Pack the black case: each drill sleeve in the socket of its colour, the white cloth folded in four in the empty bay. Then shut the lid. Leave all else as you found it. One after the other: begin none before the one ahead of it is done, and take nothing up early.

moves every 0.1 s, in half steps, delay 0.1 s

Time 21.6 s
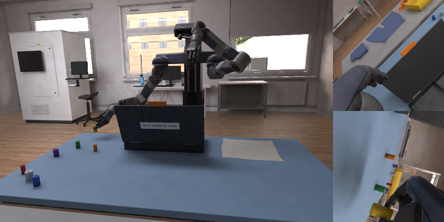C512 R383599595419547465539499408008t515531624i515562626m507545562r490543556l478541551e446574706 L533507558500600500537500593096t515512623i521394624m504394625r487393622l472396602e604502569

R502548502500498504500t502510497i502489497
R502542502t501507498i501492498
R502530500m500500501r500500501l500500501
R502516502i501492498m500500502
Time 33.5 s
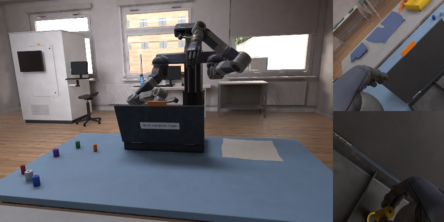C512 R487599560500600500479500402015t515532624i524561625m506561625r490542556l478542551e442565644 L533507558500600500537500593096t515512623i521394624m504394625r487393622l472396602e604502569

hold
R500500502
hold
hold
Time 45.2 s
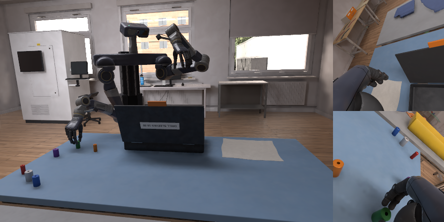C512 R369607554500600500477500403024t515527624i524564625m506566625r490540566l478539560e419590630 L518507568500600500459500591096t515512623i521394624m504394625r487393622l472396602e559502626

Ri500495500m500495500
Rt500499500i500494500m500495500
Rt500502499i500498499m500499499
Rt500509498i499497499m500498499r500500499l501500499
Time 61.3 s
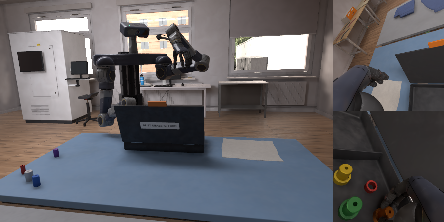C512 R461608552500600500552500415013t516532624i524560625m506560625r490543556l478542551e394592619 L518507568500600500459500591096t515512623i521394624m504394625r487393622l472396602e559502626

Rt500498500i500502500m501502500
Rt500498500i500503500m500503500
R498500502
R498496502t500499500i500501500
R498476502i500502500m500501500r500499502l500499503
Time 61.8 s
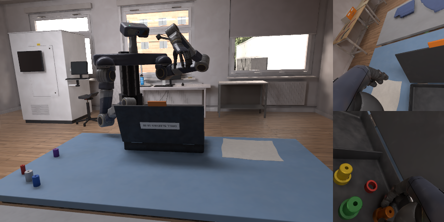C512 R461608552500600500552500415018t516530624i524562625m506563625r490543556l478542551e394593619 L518507568500600500459500591096t515512623i521394624m504394625r487393622l472396602e559502626

R498456502t499500500r500498506e476492433
R490442503500496500500r500499505l501498506
R478440501500492500500t499496500i500505500m500505500r500499503l500499503
R460454500500484500500t500492500i500508500m500508500r500500502
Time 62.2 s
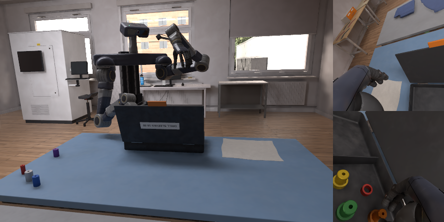C512 R460600552500600499553500415020t515529624i524564625m506564625r490541561l478540554e390591609 L518507568500600500459500591096t515512623i521394624m504394625r487393622l472396602e559502626

R442476504502476500500t500493500r500500502l500500502
R424492503502470500500r500500502
R412498503500466500500r500500502
R404500502500462500500r500500502l501500502
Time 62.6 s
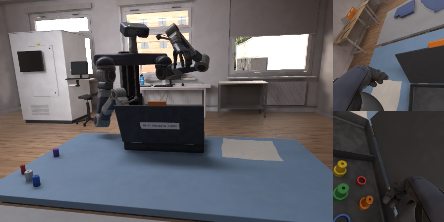C512 R448594552500600500566500425035t515522624i524572625m506572625r490541563l478539557e390592614 L518507568500600500459500591096t515512623i521394624m504394625r487393622l472396602e559502626

R402500500500462502500
R398502496500468502500r500499501
R391502493500478502500r500499501
R389500487500492500500e463494486
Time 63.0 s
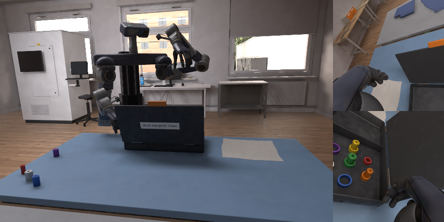C512 R427594552500600500583500445036t515522624i524572625m506572625r490541565l479539559e392592620 L518507568500600500459500591096t515512623i521394624m504394625r487393622l472396602e559502626

R393498480500508500500
R402500478502522502500
R416500475502532502500
R424500473500538502500
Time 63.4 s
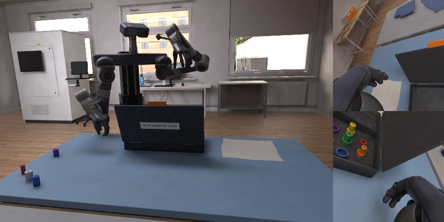C512 R404594548501600500581499442036t515522624i524572625m506572625r490540566l479539559e386591618 L518506568500600500459500591096t515512623i521394624m504394625r487393622l472396602e559502626

R428500472500538502500
R432498474500538500500
R430498474500538500500
R430500474500538502500
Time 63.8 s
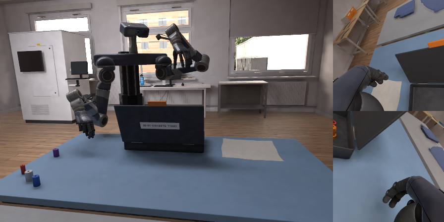C512 R388594542501600500562500421036t515522624i524572625m506572625r490540566l479539559e383591617 L518507568500600500459500591096t515512623i521394624m504394625r487393622l472396602e559502626

R430500474498538502500e480494497
R432498474498538500500
R432498474500538500500
R432498474500538502500
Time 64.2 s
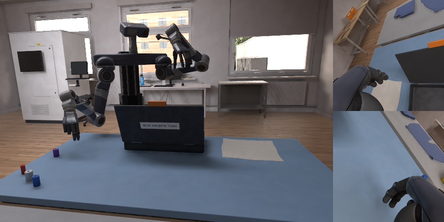C512 R373594536500600500536500407036t515522624i524572625m506572625r490540566l479539559e378590616 L518506568500600500459500591096t515512623i521394624m504394625r487393622l472396602e559502626

R430498474500538502500
R432500476498536500500
R437500478498536500500
R449504483500528502500
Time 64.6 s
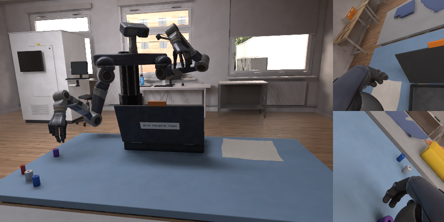C512 R358594530500600500509500400036t515522624i524572625m506572625r490540566l479539559e374588613 L518507568500600500459500591096t515512623i521394624m504394625r487393622l472396602e559502626

R465508488500520502500
R482520493
R494530498498504500500
R500522502
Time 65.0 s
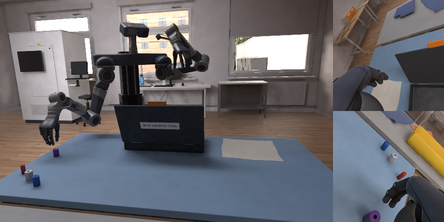C512 R350597526500600501493501400036t515522624i524572625m506572625r490540566l479539559e373587612 L518507568500600500459500591096t515512623i521394624m504394625r487393622l472396602e559502626

hold
hold
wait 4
R502498504
hold
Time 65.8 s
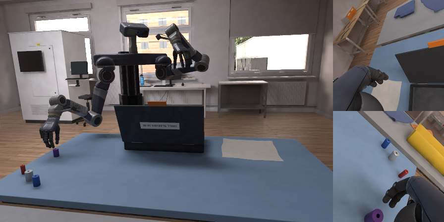C512 R350600526500600500492500400036t515522624i524572625m506572625r490540566l479539559e375588613 L518507568500600500459500591096t515512623i521394624m504394625r487393622l472396602e559502626

hold
hold
R502518502
R502538502t500503500i500496500m500496500
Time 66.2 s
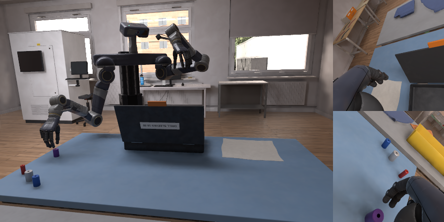C512 R350600526500600500492500400036t515522624i524572625m506572625r490540566l479539559e375588613 L518507568500600500459500591096t515512623i521394624m504394625r487393622l472396602e559502626

R502544502t500504500i500495500m500495500
R502538502t500504500
R500524502500500502500t500503500i500495500m500495500
Rt500503500i500495500m500495500
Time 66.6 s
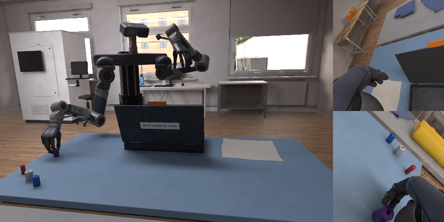C512 R350609527500600500493500400027t515526624i524567625m506567625r490540566l479539559e380590615 L518507568500600500459500591096t515512623i521394624m504394625r487393622l472396602e559502626

Rt500503500i500495500m500495500
Rt499500500i499500500m500499500
Rt500506499i499498499m500498499r500500499
Rt501513497i499495499m500495498r500500497l500500497
Rt502517496i499493498m499493497
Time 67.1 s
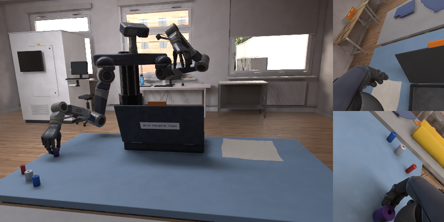C512 R350609526499600500492500400023t515526624i524564625m507564625r490540565l479539559e380590615 L518507568500600500459500591096t515512623i521394624m504394625r487393622l472396602e559502626

R500494502t501515496i499493498r500500497
R500476502t501516496i499491498m499491497r500500497l501501498
R500456502l501501498
R502438504r500500497l501501498
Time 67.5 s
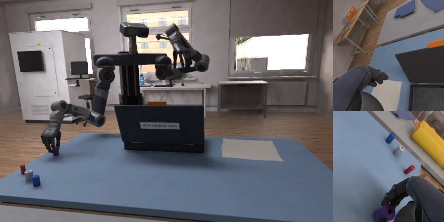C512 R350606526499600500493500400021t515528624i524564626m506563625r490540561l479540556e379590615 L518507568500600500459500591096t515512623i521394624m504394625r487393622l472396602e559502626

R506428506500498500500t501516495r500500497l500500498
R519438509500490500500
R533458514500482498500r500501498l500500498
R547478521500474498500
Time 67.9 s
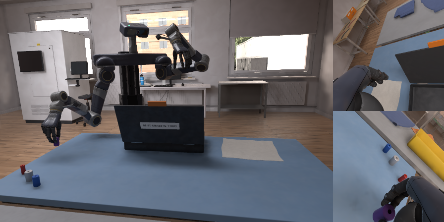C512 R353593528499600500497500400021t515528624i524563626m506563625r490540559l479540553e374588611 L518506568500600500459500591096t515512623i521394624m504394625r487393622l472396602e559502626

R556492525500468500500
R562498528500464500500i498491497r499501499l500501499
R566498528500464500500
R566498528500464500500
